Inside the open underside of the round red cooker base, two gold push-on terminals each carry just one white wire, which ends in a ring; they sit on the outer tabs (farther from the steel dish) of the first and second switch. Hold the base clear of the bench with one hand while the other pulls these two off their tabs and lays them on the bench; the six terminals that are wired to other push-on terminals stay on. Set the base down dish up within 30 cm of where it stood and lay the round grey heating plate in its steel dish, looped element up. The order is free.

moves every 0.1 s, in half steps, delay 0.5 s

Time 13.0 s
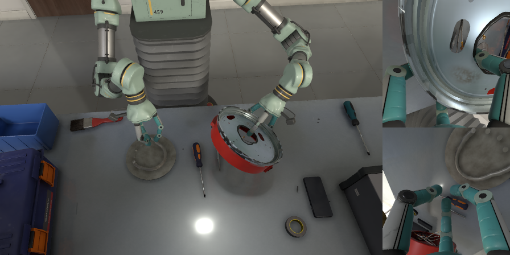C556 R462680360522588458534534588017t500484647i514508646m486508647e416679420 L546694376440569459467433434057t500549645i517475643m482475643e598672466

R546426472492498470500 L388472476469516547500
R558452480494500473500 L390470476468516549500t500464479i480524484m522521484e386548463
R571478488494500477500 L384476475471518547500t500474489i481521486e380538455
R575496494495500484500 L389474474472516544500t500478492i481522485m522520484e384524449
R571504499495500488500e575504527 L398476479474514538500t500482496i480524484m521522483
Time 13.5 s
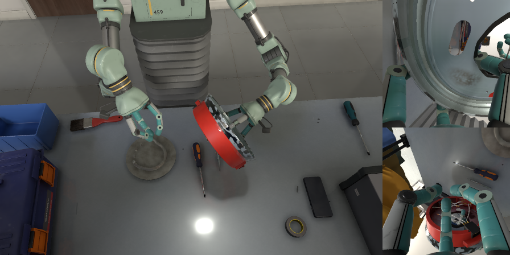C556 R469654349547575453541528587016t500484647i514508646m486508647e428669412 L520688369415532458490412454025t500526640i515492639m483494640e579689462

R561504500497500491500e559502525 L417478485478512531500
R544502501499500491500 L438482489483510522500t500477493i482525484
R527500502 L460488494490506512500
R511498504 L480492498
hold
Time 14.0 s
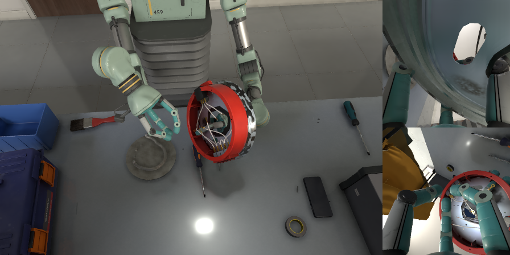C556 R484648346559564451545524586016t500484647i514508646m486508647e444667414 L498682364406492466518405473018t500519634i513491639m485492639e558696455

hold
hold
L497496501497500495500
hold
Re493502496
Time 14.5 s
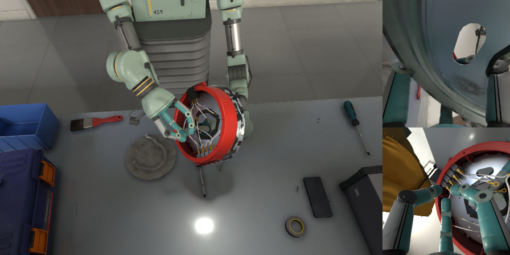C556 R492649346562561451546523586016t500484647i514508646m486508647e454668418 L487679362407475473531407480019t500521637i513491639m486492639e545696448

Re481504492 L499494504
R497498501e471504491
R502502501e482504497
R510512503e499506504
R522528503501500503500
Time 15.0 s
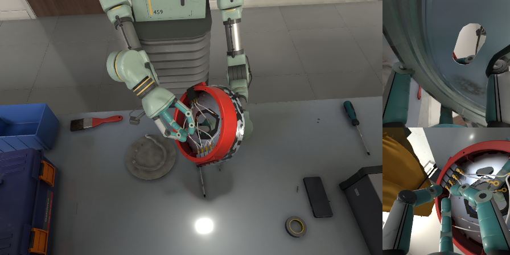C556 R492649346562561451546523586016t500484647i514508646m486508647e453668418 L487679361407475473530407481019t500521637i513491639m486492639e545696448

R531540501501498504500
R535542502501498504500e523510520
R530538503e510512516
R524528503501500503500e501508509 Lm520524482
R518520502e499506504
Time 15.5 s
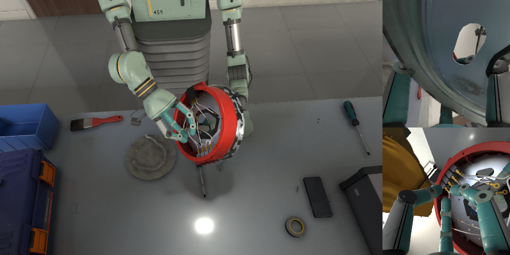C556 R494652345561562451546523586016t500484647i514508646m486508647e451670418 L487679362407475473530407481019t500521637i513491639m486492639e545697448

R512512502
R508506502
hold
R501498503
hold
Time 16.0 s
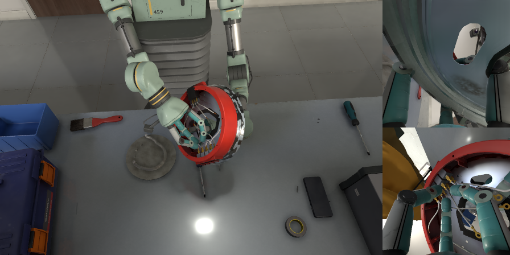C556 R501661345560564452544523587016t500484647i514508646m486508647e453672422 L487679362407475473530407481019t500521637i513491639m486492639e545696448

Rt500505500i497498501m504498500
hold
Rt500505500i496498500m504497500
Rt500505500i495497500m504497500
Rt500505500i495497500m504497500 Lt500476492i481526483
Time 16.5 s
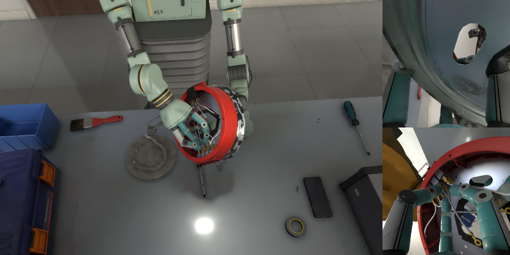C556 R503662345560564452544523587016t500484647i514508646m486508647e454673422 L487679362407475473531407481019t500521637i513491639m486492639e545696448

Rt500505500i495497500m505498500
Rt500506499i494497499m505497499
Rt500506499i494496499m505497499
Rt500507499i494496499m506497499
Ri494496499m506496499
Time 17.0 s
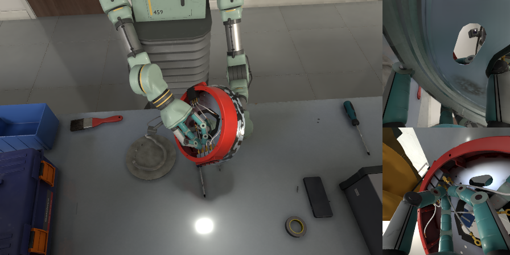C556 R503662345560564452544523587003t500492647i509505647m491505647e454673422 L487679362407475473531407481019t500521637i513491639m486492639e545696448

Rt500508496i491494495m508495495
R498496506t500525484i471482476m528483477
R497496510t500537470i458475453m541476455
R495494515t500542462i454473440m545474443
R494492519t500540465i456473444m543474447
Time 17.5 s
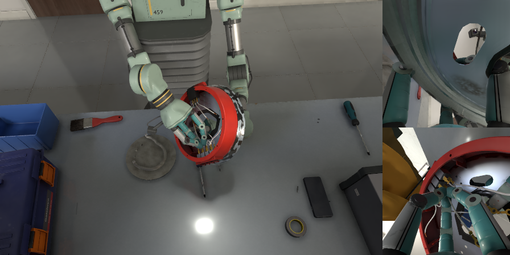C556 R503662345560564452544523587000t500494649i506504649m494504648e454673422 L487679362407475473531407481020t500522637i513491639m486492639e545696448

R495490524t500538468i457474449m542475451
R495490524i457474448
R494490525t500539466i456474446m543475449
R494490525i456474445m543475448
R494488527t500540465i456473444m543475447
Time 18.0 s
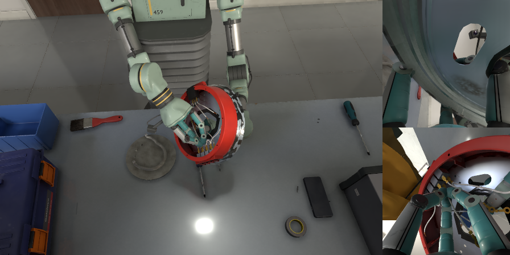C556 R502661347560564452545523586000t500496648i505504649m495504648e453674422 L487679362407475473531407481019t500521637i513491639m486492639e545697449

R494486527t500541464i455473442m544474445
R491482529t500541463i455473441m544474444
R485480527
R483480522
R480476519
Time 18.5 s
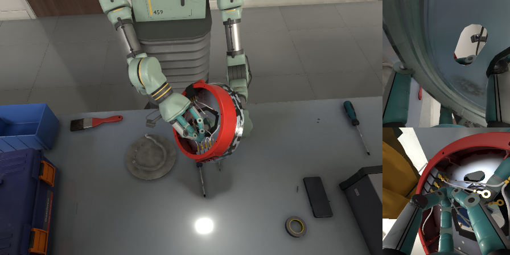C556 R501660350559564451545524586000t500495648i505503649m495503648e452675423 L486679362407475473530406484019t500522638i513492639m487491639e545697449

R472470515
R464464508
R456460501
R455458497
R461466496
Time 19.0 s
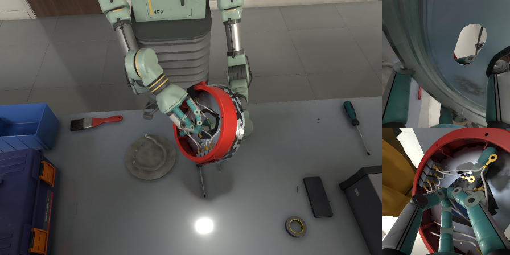C556 R499656356560564452545523586000t500496648i505504649m495504648e448676422 L487679362407475473530407481019t500522638i513491639m487492638e545696448

R473476498
R487486500
hold
hold
hold
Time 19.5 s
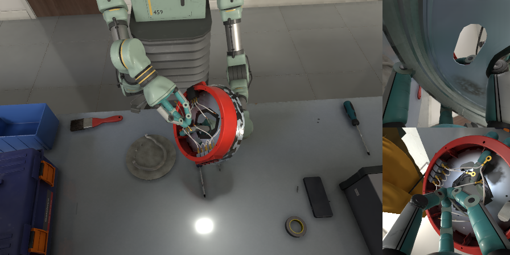C556 R491649356560564452545523586000t500496648i505504649m495504648e442672417 L487679362407475473530407481019t500522638i513491639m487492638e545696448

Lt500476492i481525482
hold
R499498504
hold
hold
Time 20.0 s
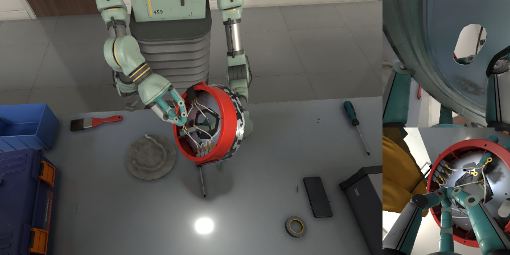C556 R489647355560564452544523587000t500496648i505504649m495504648e439670415 L487679362407475473530407481019t500522638i513491639m487492638e545696448

hold
hold
R482500498496498505500e498500499
R461504490492496512500e487500496
R429510478487494523500e465500491
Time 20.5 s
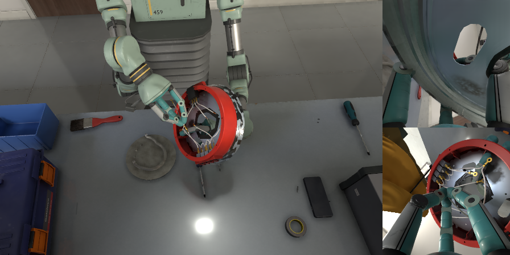C556 R489647355560564452544523587000t500496648i505504649m495504648e439670415 L487679362407475473530407481019t500522638i513491639m487492638e545696448

R405520469482494532500e446500492
R393538459481492536500e444510499
R398558452480492538500e464524514
R413582448481492536500e501540530
R427598444481494534500e536546540
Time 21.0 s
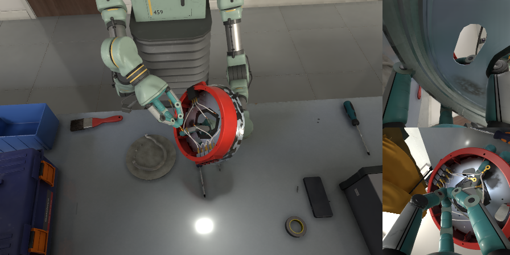C556 R483648353557566451541530586000t500496648i505504649m495504648e436670414 L487679362407475473530407481019t500522638i513491639m487492638e545697448

R436612444482494532500e543546545
R438616443482494532500
R437616445481494534500
R438616443482494532500
R436616443482494532500
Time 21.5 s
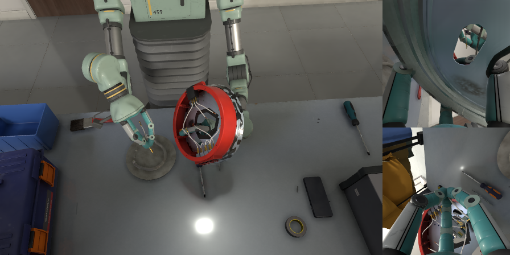C556 R462661343542571444525550583000t500496648i505504649m495504648e429674416 L487679362407475473530407481019t500522638i513491639m487492638e545696448

R438616443482494532500
R443610449482494530500
R449602455484496524500
R462584467488496517500
R475568478492498512500
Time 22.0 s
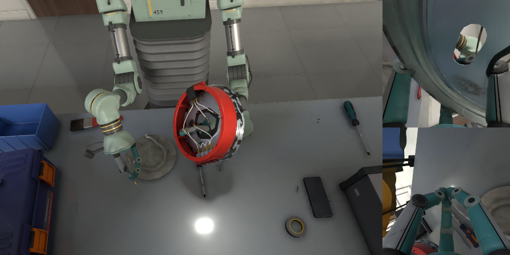C556 R446691327525572435504566575000t500496648i505504649m495504648e434684426 L487679362407475473530407481019t500522638i513491639m487492638e545696448

R488550490
R497538497
R501524503
R501516503t500540464i455473442m544474445e511496497
Rt500530475i464478460m535479462
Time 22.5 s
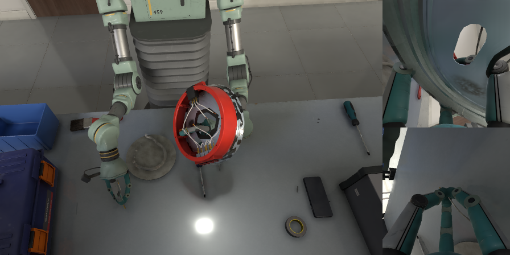C556 R435714317515569429487573568000t500496648i505504649m495504648e432687428 L487679362407475473530407481019t500522638i513491639m487492638e545696448

Rt500507491i487491486m512492487
Rt500489498i508503497m492503498
Rt500486500i511506499m489506500
Rt500485502i513507501m488507502
Rt500493501i508504501
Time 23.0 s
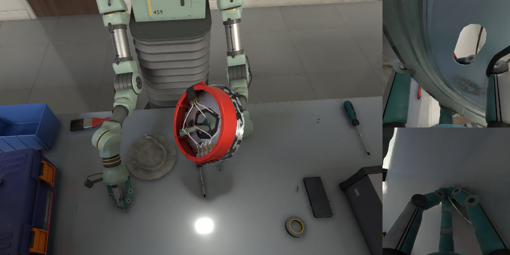C556 R434721316514568428487573567000t500496648i505504649m495504648e433687429 L487679362407475473530407481019t500522638i513491639m487492638e545696448

Rt500499500i502501500m498501500
Rt500502500
hold
Rm501500500
R499488504
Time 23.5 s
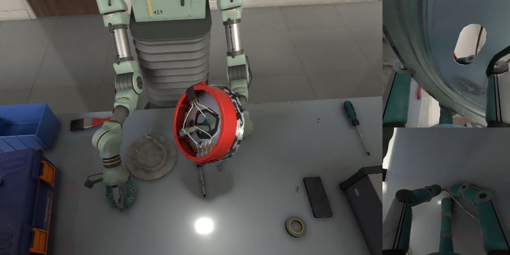C556 R434721316514568428487573567022t500480646i516509646m484509646e434687429 L487679362407475473530407481019t500522638i513491639m487492638e545696448

R501474504
R505452506501500498500
R510432509502502494500t500502500i498499500m502499500
R526410518506502487500t500507497i492495496m508495496
R541394529510504480500t500501500i498499500m501499500
R558382541517506474500t500507497i491495496m509495496
R569376548520508469500t500497502i503502502m497501502
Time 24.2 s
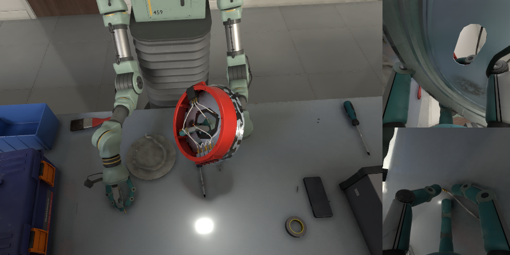C556 R435719316514568429487573567021t500482646i516509646m484509646e434687429 L487679362407475473530407481019t500522638i513491639m487492638e545696448

R574372552521508465500i503502502
R573372554521508465500t500496502
R575372555521508465500
R573374554521508465500
R576380551521506465500e509446459
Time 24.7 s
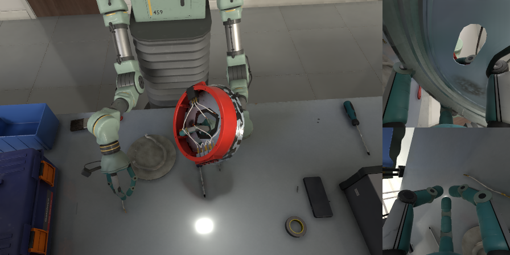C556 R443697322522571433499569573007t500488645i509505644m491505644e438683425 L487679362407475473530407481019t500522638i513491639m487492638e545696448

R579390550521506465500e511446464
R585412543520506469500
R591434539517506472500
R594458533513504477500
R590470528512504481500e562480509
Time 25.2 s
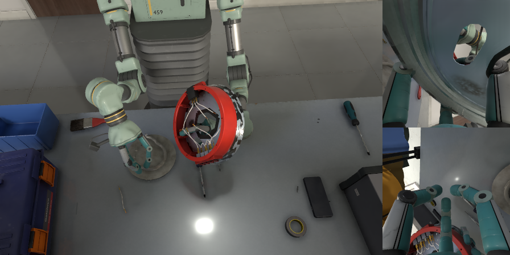C556 R461668334538573443522553582016t500484647i514508646m486507646e441673417 L487679362407475473530407481019t500522638i513491639m487492638e545697448

R571482520509502486500e542488507
R548488513505502489500e525492506
R523494507e515496505
Re510496503
hold
